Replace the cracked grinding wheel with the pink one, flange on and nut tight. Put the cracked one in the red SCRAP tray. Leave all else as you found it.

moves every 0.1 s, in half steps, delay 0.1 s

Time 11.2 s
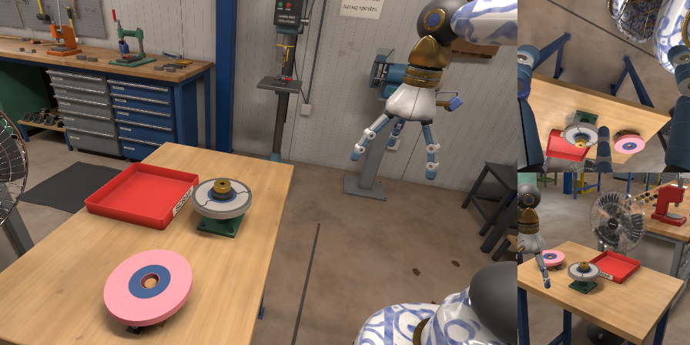C532 R571562381500600500462500408142t500418647i571541647m429541647e620501316

hold
B503498500
B511492500
B521485500
B531478500
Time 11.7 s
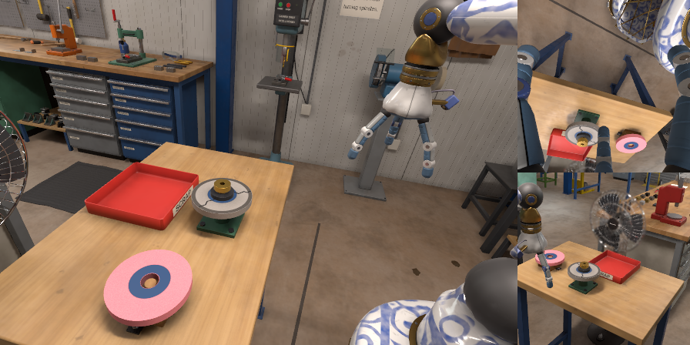C532 R568562385500600501462501408142t500418647i571541647m429541647e617501320

B538473500
B541471500
B542470499
B540472499
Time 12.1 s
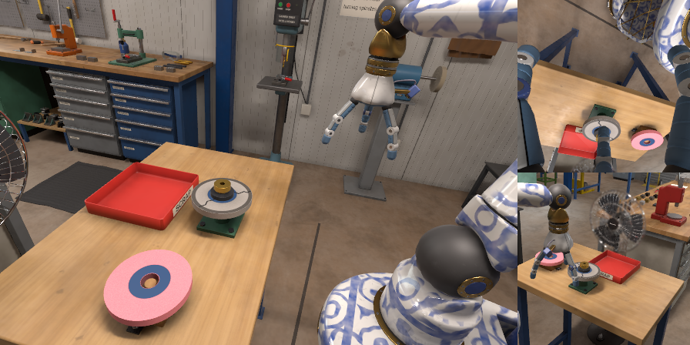C532 R556562404500600500462501408142t500418647i571541647m429541647e605501339

B535475500
B527481500
B517488500
B507495500
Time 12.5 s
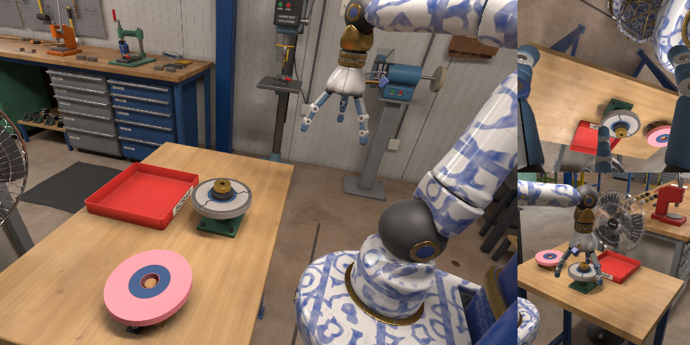C532 R548562417500600500462500408142t500418647i571541647m429541647e597501352

hold
hold
hold
hold
R480500493500534500500t500505500i495497500m505497500
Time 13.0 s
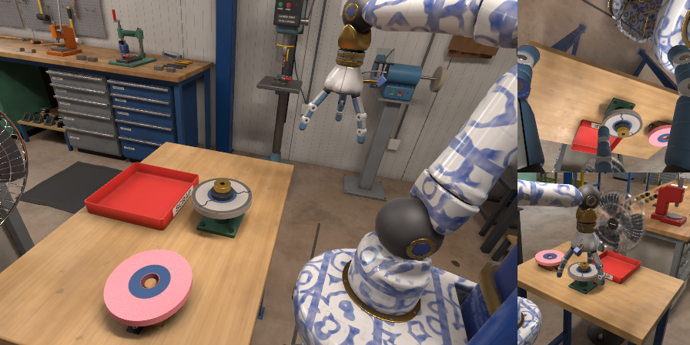C532 R548562417500600500462501408142t500418647i571541647m429541647e597501352

R458502484500568500500t500511500i491495500m509495500
R443504478500592500500t500512500i490494500m510494500
R438504474500606500500t500510499i491495499m509495499
R435506474500612500500t500507500i491495500m509495500
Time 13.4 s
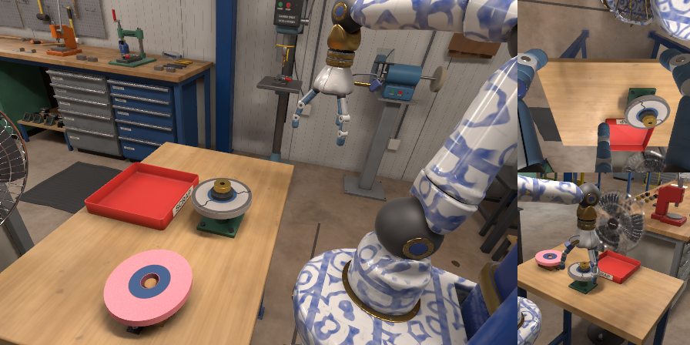C532 R538562413501600501419501442125t500430647i561535647m439535647e587498349

R432508473498614501500t500505500i490495500m510495500
R434510475500614503500t500505500i490494500m510494500
R436510475501614502500t500506500i490494500m510494500
R435512474500614500500t500507500i490494500m510494500
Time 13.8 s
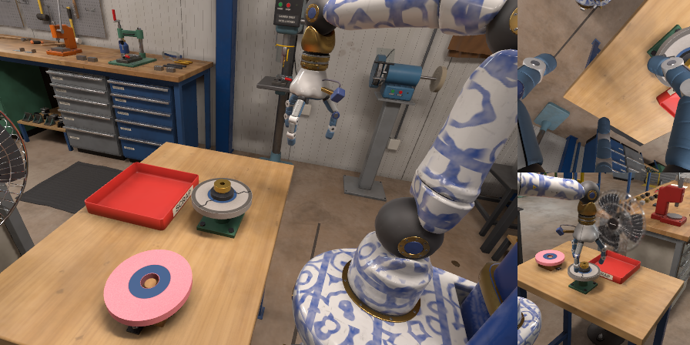C532 R524564408501600501403501524102t500437647i549529647m450529647e578497348

R434512475498614501500t500508500i496498500m504498500
R434514475500614503500t500509500i496498500m504498500
R435514474501612502500t500509500i497498500m503498500
R438516474500612500500t500499500i496498500m504498500
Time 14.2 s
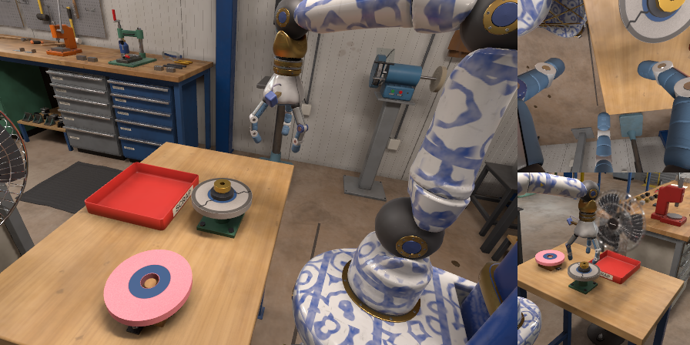C532 R507568401501600501466500594084t500448647i542525647m458525647e569497349

R436518475500614503500t500510499i483490497m517490497
R436518475501616502500t500504500i500499500m501500500
R438520474500614500500t500511499i492495498m508495498
R438524477501614502500t500499500i508504501m492504501
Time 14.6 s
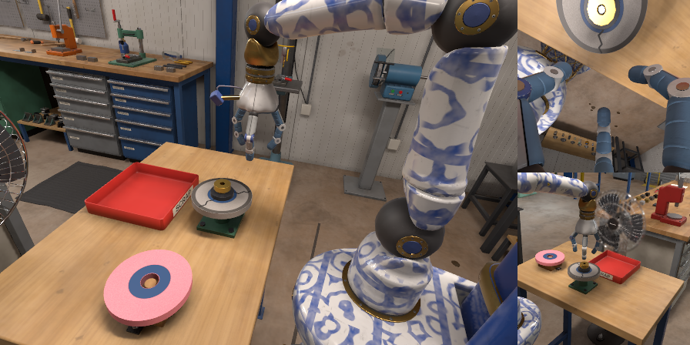C532 R493572396501600500551499586068t500455646i535520646m465520646e559497352

R440526477501614502500
R447530480501614502500m493504501
R454532482501610502500i503502500
R470532487501598502500
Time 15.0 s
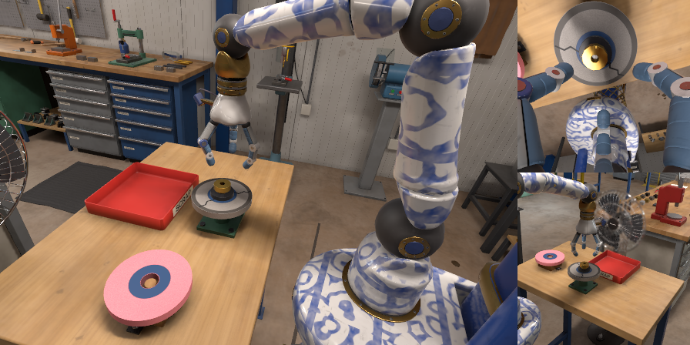C532 R482578392501600501596499528076t500453646i540523647m460523647e550499353

R482530493500580500500
R492518496498546501500
hold
R503498500501502502500
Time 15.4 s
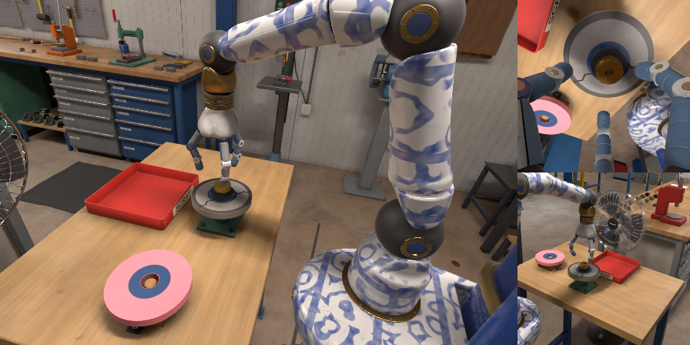C532 R478583390501600500598499480078t500453646i541523646m459523647e547500353

hold
hold
R505520504t500503500i498499500m502499500
R510540507t500508500i493496500m507496500
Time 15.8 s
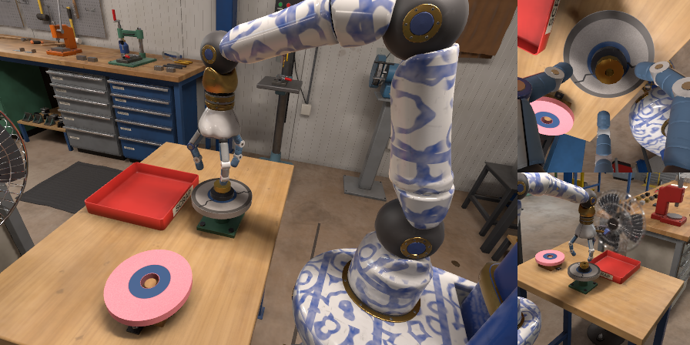C532 R478583390500600501598500480078t500453646i541523646m459523647e548500353

R509544508t500512500i490494500m510494500
R505540504t500512500i490494500m511494500
R503532500t500512500i490494500m511494500
R501522502t500512500i490494500m511494500
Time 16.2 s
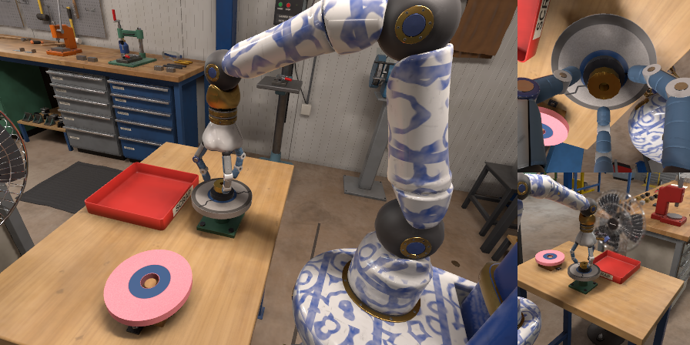C532 R480593391500600500598500480054t500466646i531518647m469518647e545501353

R500510500t500511500i490494500m511494500e491502494
Rt500503499i496498498m505497498
Rt500511494i485492492m517490491
R501502502t500522489i474485484m528483482
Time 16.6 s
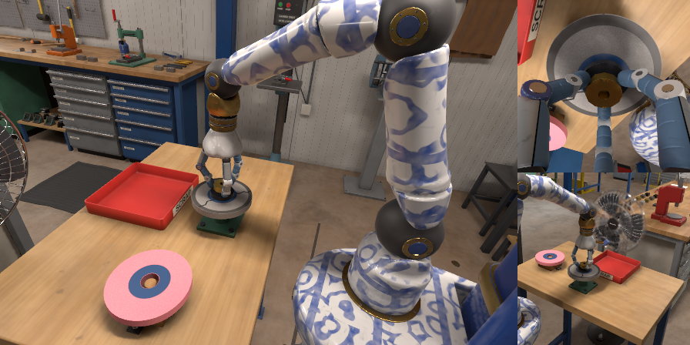C532 R480595391500600500598500480038t500473647i523513646m476515647e544501353

R500500500500496500500t500519491i478488488m525484486
R500498500500476500500m525484486
R500498500500452500500t500521489i476487486m528482483
R500498500500424500500t500524488i473485484m531481480
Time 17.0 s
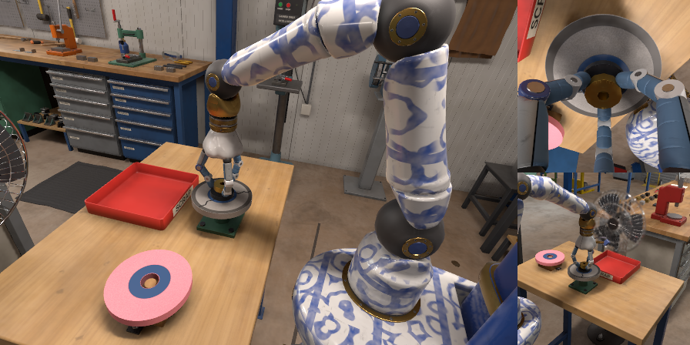C532 R480595391500600500600500493035t500475645i521512645m477514646e545501353

R500498500500400500500t500525487i471485482m532480478
R500498500500390500500m532479478
R502498499500388500500
R502498499500390500500
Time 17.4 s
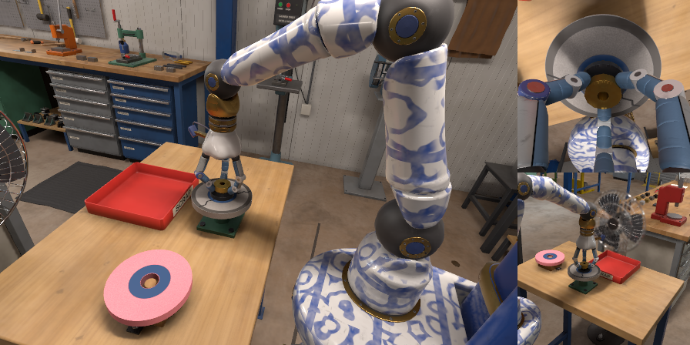C532 R480595391501600500578499563035t500475645i521511645m477514646e545501354

R502498499500388500500
R503498500498388501500
R503498500498390501500
R503498500500390500500
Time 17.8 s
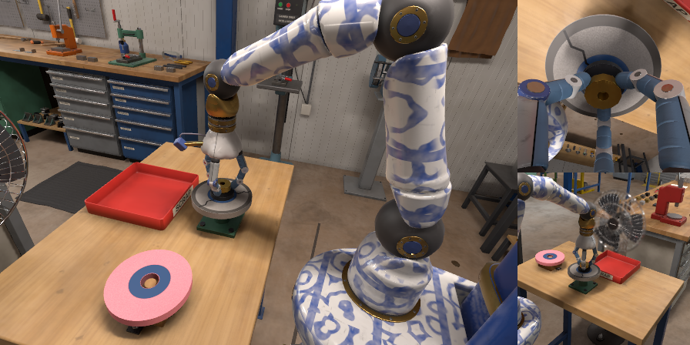C532 R480595391500600500494500600035t500475645i521511645m477514646e546501355

R503498500500388500500
R502498503500390500500
R502498503500390500500
R502498503498390501500i472486483m531478478
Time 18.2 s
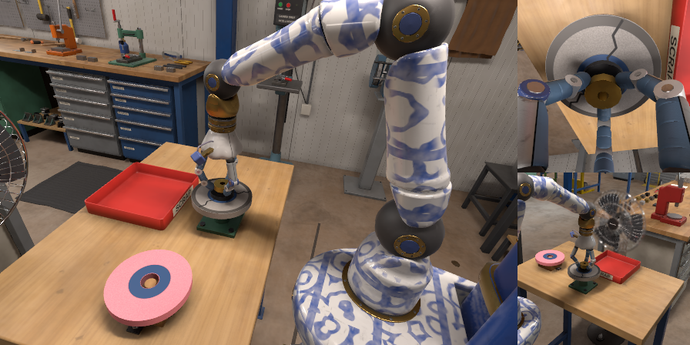C532 R480595391501600501427500569035t500475645i521511645m477514646e546501356

R502498503498390501500
R501498504500390500500
R501498504500390500500
R501498504500390500500
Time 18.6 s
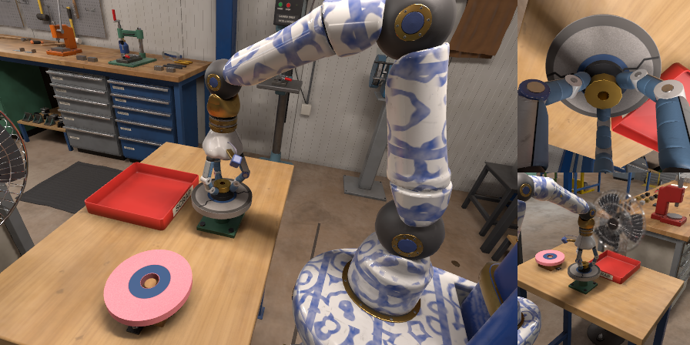C532 R480595391500600500402501481035t500475645i521513645m476512646e547501358

R501498504500390500500
R500498503500390500500
R498498504498388501500i474482483m533482479
R498498504498390501500
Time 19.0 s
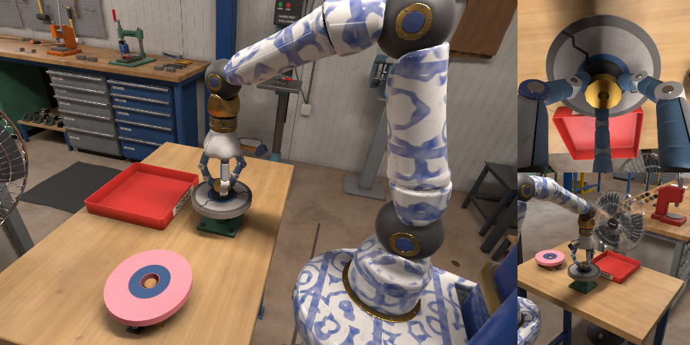C532 R480595391501600500450500413035t500475645i520514645m476511646e548501359

R498498504500390500500
R498498501500390500500
R498498501500390500500
R498498501498388501500i474481483
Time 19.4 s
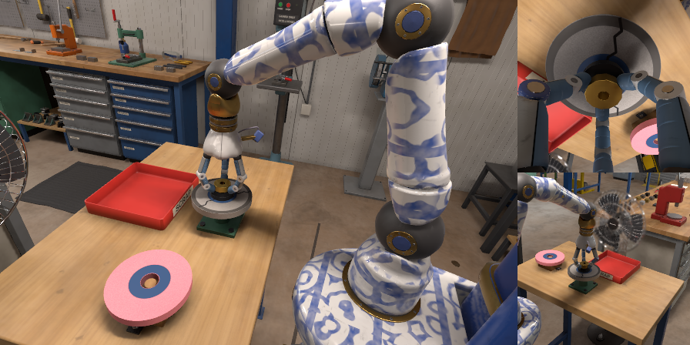C532 R480595391501600500522500402035t500475645i520514645m476512646e548501360

R498498501498396501500
R498498501501436502500
Ri475480482m534483478
R500498500500498500500
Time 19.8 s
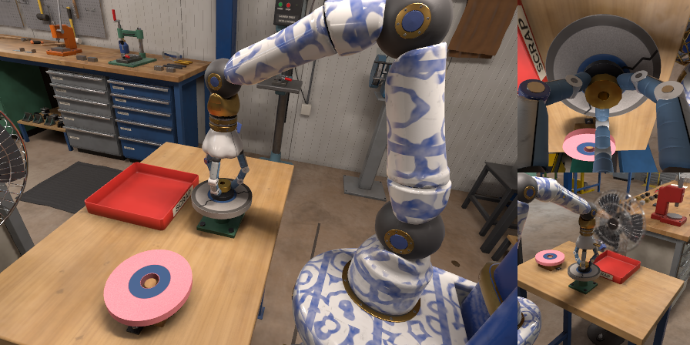C532 R480595391500600501573500432035t500475645i520513645m476512646e549501361

hold
Rt500519491i480485488m526486485
Rt500507498i493495497m509495497
R500498500500504500500t500499500i500501500m499500500
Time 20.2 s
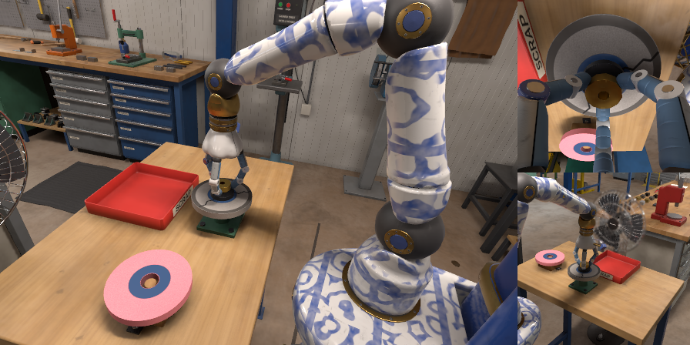C532 R480595391500600501573500432035t500475645i521513645m476513646e549501361

R500498500500524500500t500499500i501501500
R500500500500548500500t500499500m499500500
R500500500500578500500t500498500i501501500m499500500
R500500500500602500500t500496500i502502500m497501500
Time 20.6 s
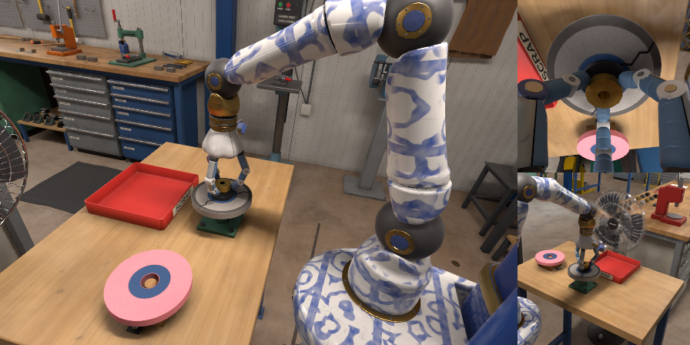C532 R480595391500600500544500410040t500473646i524514646m474514646e548501360

R499500498500610500500i502502500
R499500498500614500500t500498500
R500500500500614500500
R500500500500614500500t500499500i502500500m499501500
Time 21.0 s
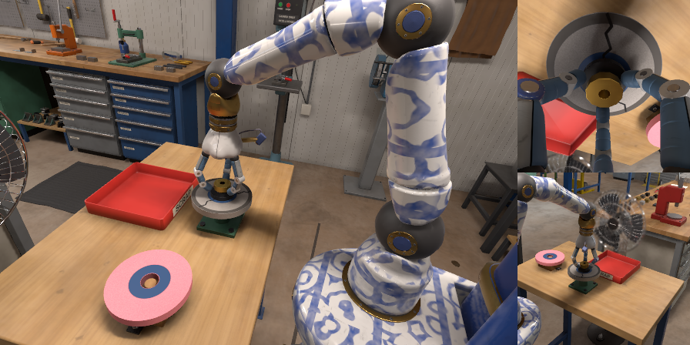C532 R480595391500600500461500408046t500469646i525516646m471515646e548501359

R500500500499612498500t500498501i503501501
R500498500499612498500m499502500
R500500500502612499500t500498501i502501501
R500500500502612499500i502500500
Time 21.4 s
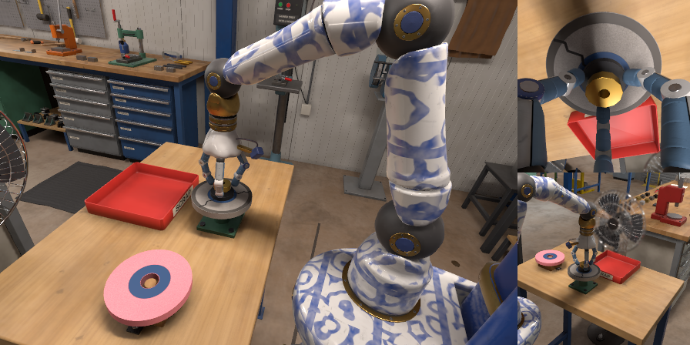C532 R480595391500600501405501470050t500467647i528517646m471517646e547501358

R500500500500612500500t500499500
R500500500500612500500i501500500
R500498500500612500500
R500498500500612500500
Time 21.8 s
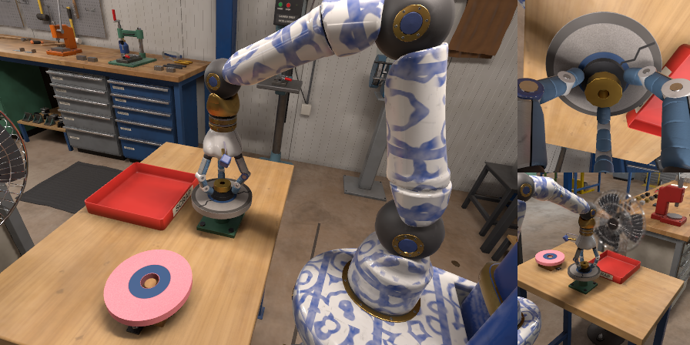C532 R480595391501600500415500553052t500466647i529517646m470517646e546501357

R501500502500612500500
R500500500500614500500
R500500500500612500500
R500500500502612499500
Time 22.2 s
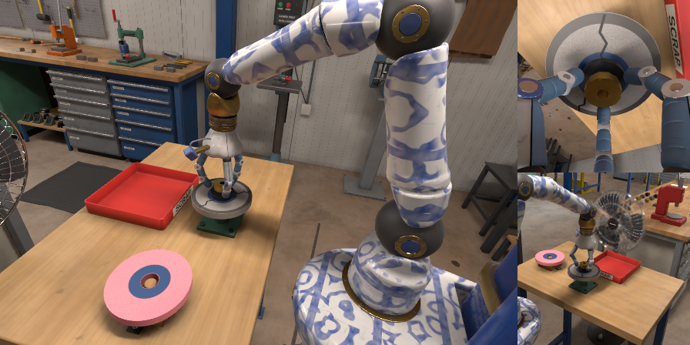C532 R480595391500600500486500599052t500466647i529517646m470517646e546501356

R500500500502612499500
R500500500500612500500
R500498500500612500500
R500498500500614500500
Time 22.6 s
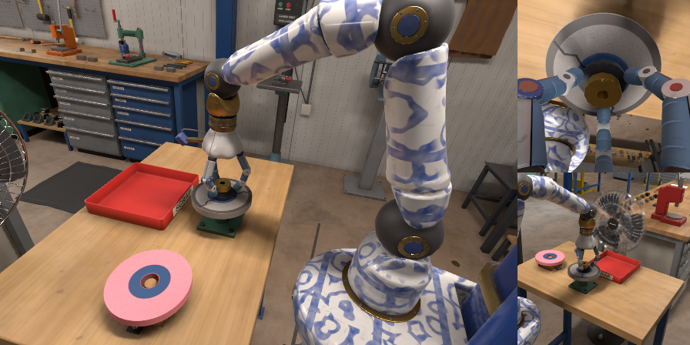C532 R480595391501600500566500575052t500466647i529517646m470517646e545501354

R500500500502612499500
R500500500502606499500
R500500500500564500500
R502500499500522500500
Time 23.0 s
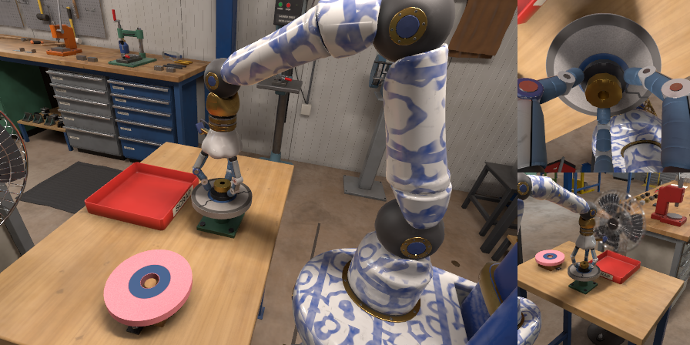C532 R480595391501600500599499514052t500466647i529517646m470517646e545501353

hold
hold
Rt500503500i498499500m502499500
Rt500509500i493496500m507496500
Rt500503499i497498499m503498499
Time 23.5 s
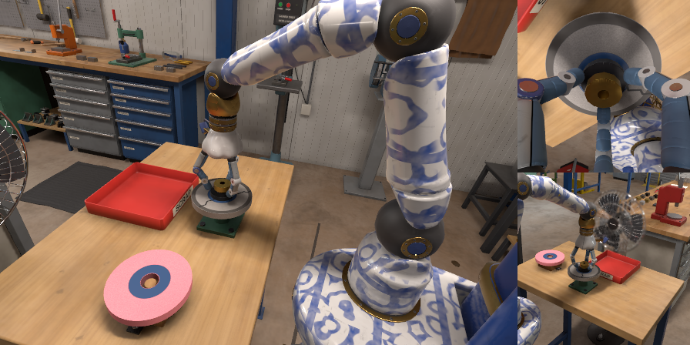C532 R480595391501600500599499512047t500469647i528516646m472516646e545501353

R500498500500494500500t500512496i485491495m515492495
R500498500500474500500t500501500i497499500m502499500
R500500500501450502500i499500500
R500500500500420500500t500510496i487492494m514493494
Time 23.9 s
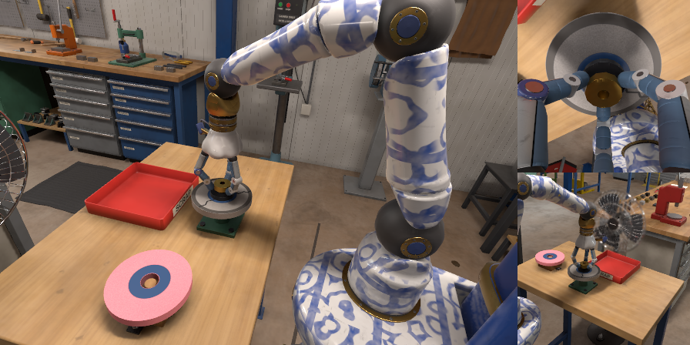C532 R480595391500600501595500532039t500472646i523514646m476514646e545501353

R500500500500396500500t500522490i474484485m527485485
R500500500498386501500t500527486i469480479m532482479
R501498502498384501500t500525487
R500498500500386500500i471481480m531484480
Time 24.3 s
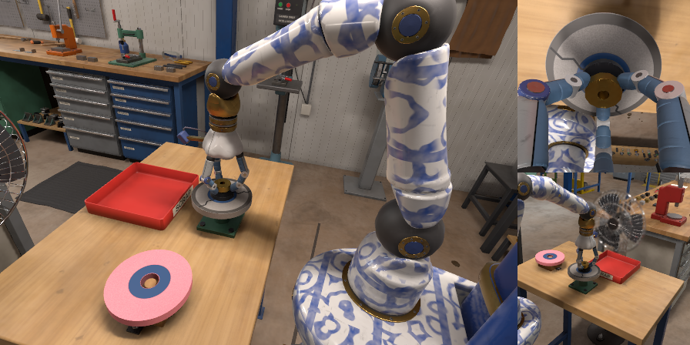C532 R480595391500600500540500592034t500475645i521513645m478512645e546501355

R500498500500384500500
R500498500500384500500
R500498500500384500500i471481480
R501498502498386501500
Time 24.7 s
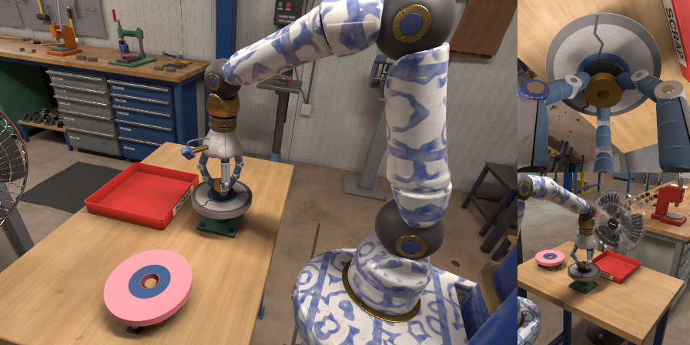C532 R480595391500600501454499589034t500475645i521513645m478512645e546501356

R501498502498386501500
R500498500500384500500
R500498500500382500500
R501498502500384500500
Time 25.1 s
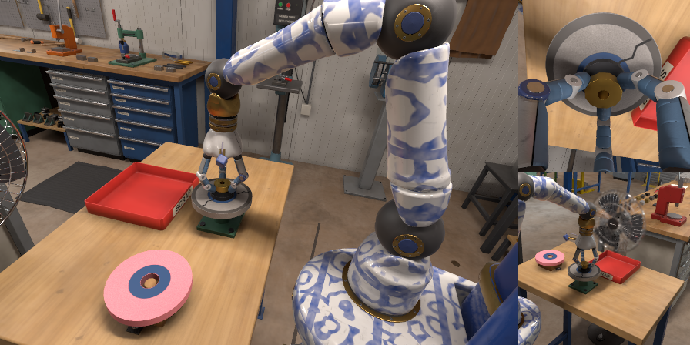C532 R480595391500600500402500521034t500475645i521513645m478512645e547500357

R501498502500386500500
R501498502500384500500
R500498500500384500500
R500498500500384500500
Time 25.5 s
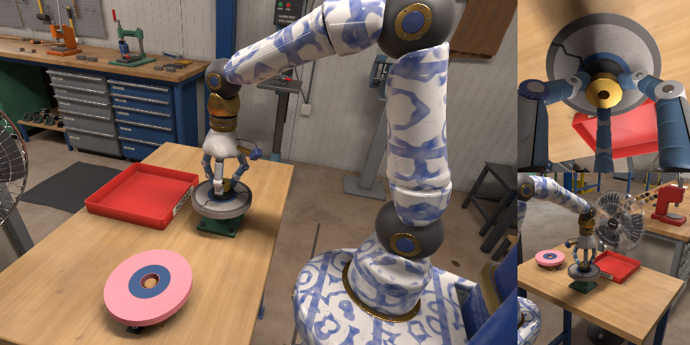C532 R480595391500600500422500437034t500475645i521513645m478513645e548500358

R501498502500384500500i471480480
R501498502500386500500
R500498500500384500500
R500498500500384500500
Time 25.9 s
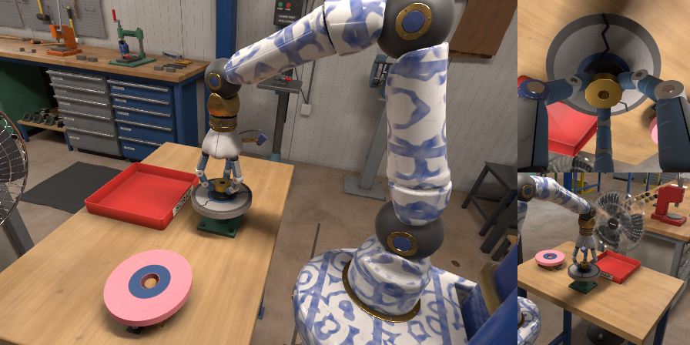C532 R480595391500600500499500400034t500475645i521513645m478513645e548501359

R501498502500394500500
R500498503500434500500
hold
R500498500
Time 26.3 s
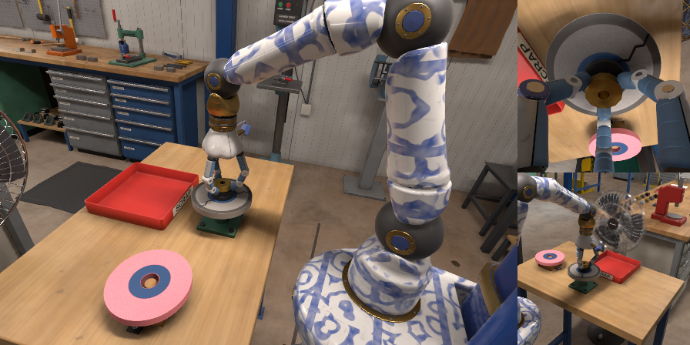C532 R480595391501600500549500413034t500475645i521513645m478513645e548501360

hold
Rt500519491i478484486m524486486
Rt500507498i492494497m509495497
R501498502500504500500t500499500i500501500m499500500
R501498502500524500500t500499500i501501500m499501500
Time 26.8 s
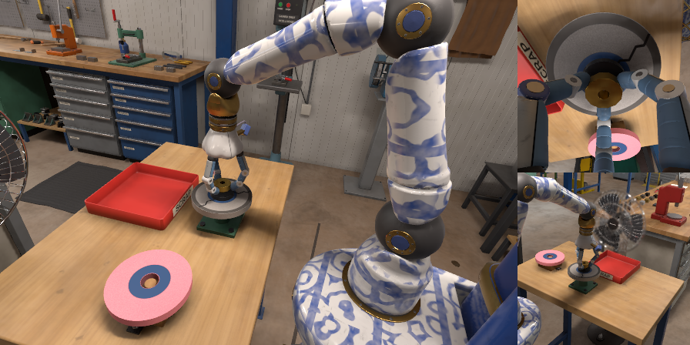C532 R480594391501600500548500412036t500474646i522513646m477513646e548501360

R498500501500550500500t500498500i501501500m499501500
R498500501500580500500t500498500i501501500m499500500
R500500500500604500500t500496500i502502500m497501500
R500500500500614500500t500498499
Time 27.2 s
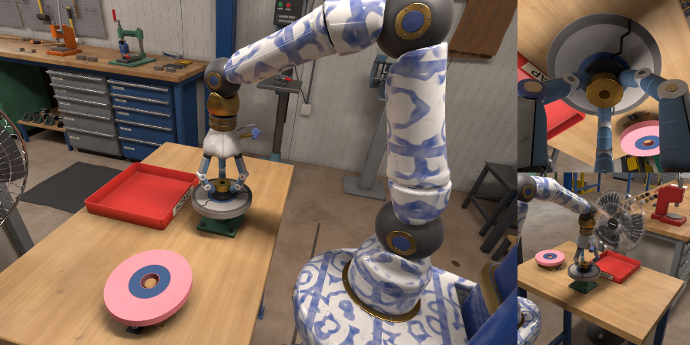C532 R480594391500600500492500400042t500471646i525515646m475515646e548501359

R500500500500616500500t500499500i502501500
R500498500500616500500t500499500i502501500m498501500
R500498500502614499500t500498501i502501500m498501500
R500500500500616497500t500497501i502501501m498501501
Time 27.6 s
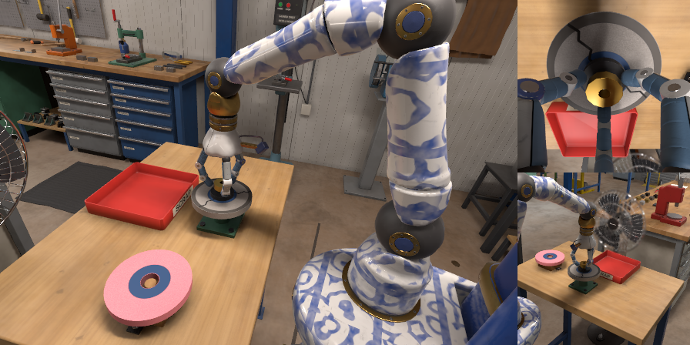C532 R480594391500600501418501443047t500469646i527516646m473516646e548500358

R500500500500616500500i502501501
R500500500500616500500m499500501
R500500500500614500500t500499500i501500500m499500500
R500500500500616500500
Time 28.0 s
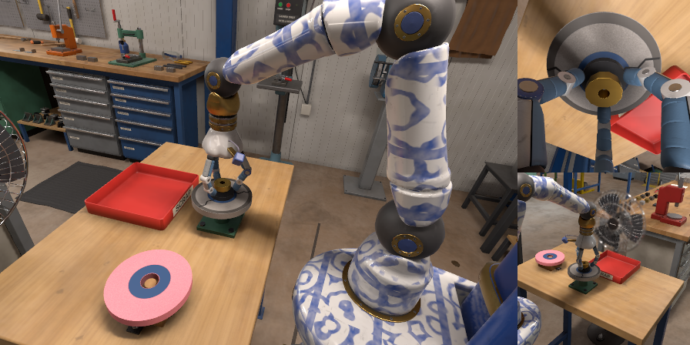C532 R480594391501600500404500528051t500467646i529517647m471517647e547501357

R500500500500616500500
R500500500500616500500
R500500500500616500500
R500498500500616500500
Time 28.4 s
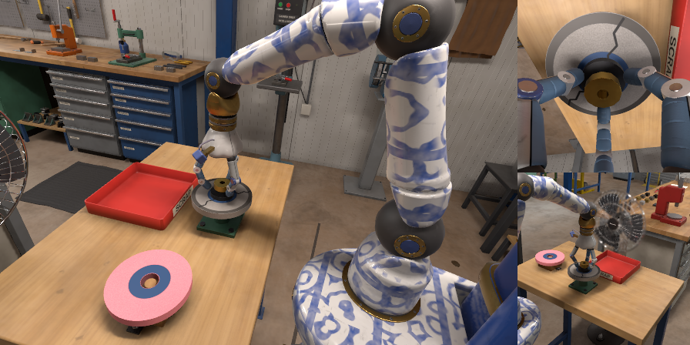C532 R480594391500600500472500596051t500466646i529517646m471517646e546501356

R500498500500616500500
R500500500502614499500
R500500500502614499500
R500500500500614500500
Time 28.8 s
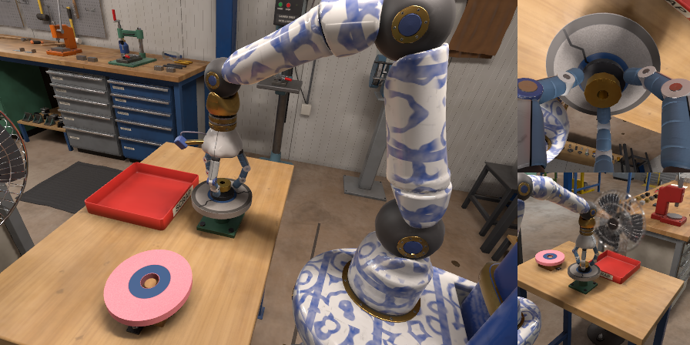C532 R480594391500600500556499583051t500466646i529517646m471517646e545501355

R501500502500616500500
R500500500500616500500
R500500500500606500500
R500500500502566499500
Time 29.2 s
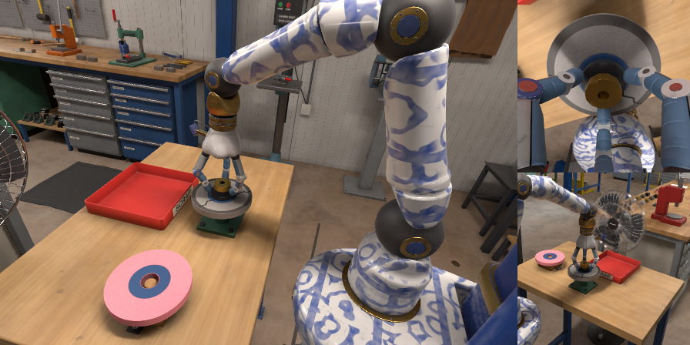C532 R480594391500600500598500522051t500466646i529517646m471517646e545501353

hold
R500498500500502500500
hold
Rt500502500i498499500m502499500
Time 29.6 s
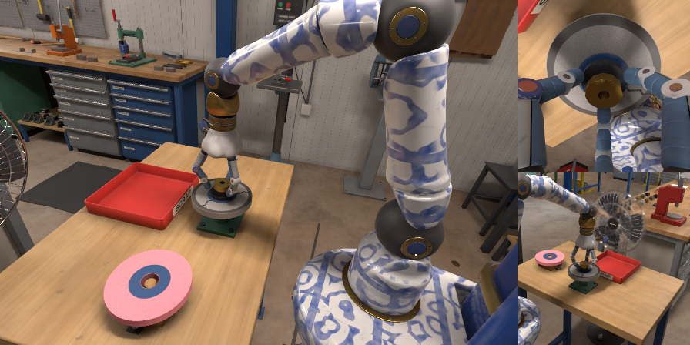C532 R480594391500600500599500512051t500466646i529517646m471517646e545501353

R500500500500500500500t500508500i493496500m507496500
Rt500502499i497498499m503498499
Rt500511497i485492495m515491495
R500500500500496500500t500503500i497499500m500500501
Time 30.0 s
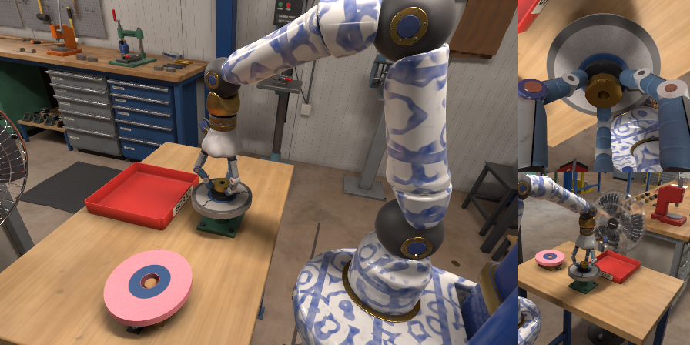C532 R480594391500600500599499512040t500472645i523514645m475514646e545501353

R500500500500476500500i502501501m499501501
R500498500500450500500t500506498i490494496m512494495
R500500500500418500500t500517492i476485487m526486486
R500500500500396500500t500526486i467481478m535481477
